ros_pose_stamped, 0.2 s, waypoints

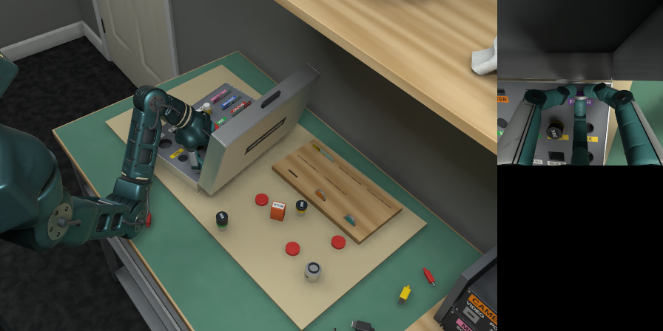R 492 188 928, 12 -16 -98, -95 25 -15, 13, tips 0 -15 152, 12 7 152, -13 7 152. Base. Camera 92 -593 1900, 38 55 -75, 83 -55 1
pose: {position: {x: 0.4920, y: 0.1884, z: 0.9276}, orientation: {x: 0.603, y: -0.792, z: 0.098, w: 0.001}}
gripper: {position: 0.0129}
thumb: {thumb_x: 0.0000, thumb_y: -0.0150, thumb_z: 0.1523}
index: {index_x: 0.0124, index_y: 0.0072, index_z: 0.1523}
middle: {middle_x: -0.0129, middle_y: 0.0074, middle_z: 0.1522}
base: {forward: 0.0000, left: 0.0000, turn_left: 0.000}

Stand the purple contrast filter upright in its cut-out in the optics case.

pose: {position: {x: 0.4919, y: 0.1887, z: 0.9276}, orientation: {x: 0.603, y: -0.792, z: 0.098, w: 0.001}}
gripper: {position: 0.0141}
thumb: {thumb_x: 0.0000, thumb_y: -0.0156, thumb_z: 0.1526}
index: {index_x: 0.0134, index_y: 0.0072, index_z: 0.1523}
middle: {middle_x: -0.0128, middle_y: 0.0078, middle_z: 0.1523}
